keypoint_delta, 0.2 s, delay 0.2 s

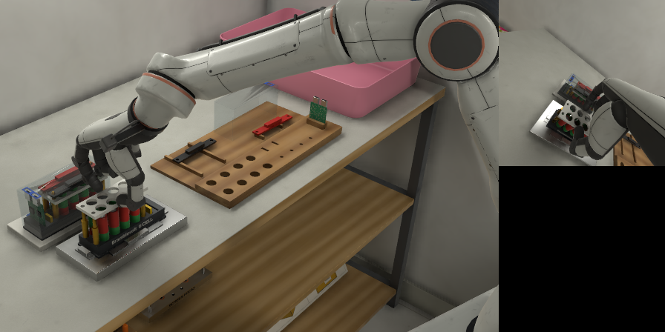R -214 725 1017, 0 100 1, -77 0 64, 26, tips 24 34 155, 24 98 156, 9 64 89, -15 61 79, -31 59 72. Camera 1604, 2 54 84, 100 -4 0

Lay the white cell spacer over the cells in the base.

R501507500488500510511500490t500507498i501494498m500499501r500501500l501499501
